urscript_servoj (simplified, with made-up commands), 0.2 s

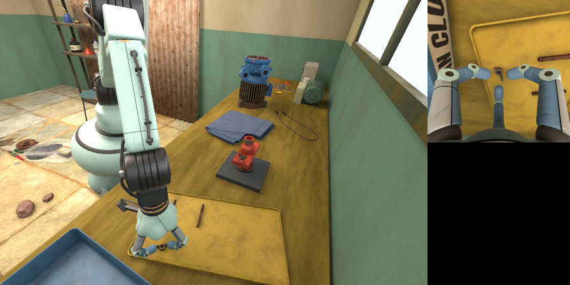R joints 36 32 99 11 40 -113, 392 -308 27, 0 0 -100, 36 93 0, 32, tips 0 -24 133, 20 12 133, -21 12 133. Torso joints 148. Base. Camera 609 -510 526, -33 76 -55, 91 42 4
servoj([0.6351, 0.5619, 1.7227, 0.1842, 0.6977, -1.9644])
rq_move(198)
set_thumb([0.000, -0.024, 0.133])
set_index([0.020, 0.012, 0.133])
set_middle([-0.021, 0.012, 0.133])
set_torso([0.148])
set_base([0.000, 0.000, 0.0000])

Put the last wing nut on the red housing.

servoj([0.6302, 0.5890, 1.7287, 0.1916, 0.6623, -1.9693])
set_index([0.021, 0.012, 0.133])
set_middle([-0.020, 0.012, 0.133])
